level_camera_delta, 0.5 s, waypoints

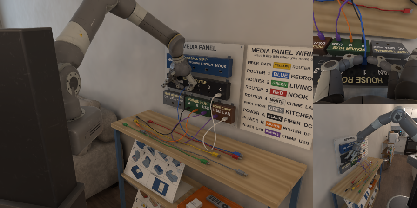R 145 355 1266, 23 93 28, -73 -3 69, 8, tips 0 -17 158, 30 127 155, 0 15 160, -30 126 155. Base. Camera 582, -1 33 95, 100 3 0

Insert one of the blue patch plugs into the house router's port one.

R508500508500500500492t500514490i500500500m500476485r500500500 B500500500
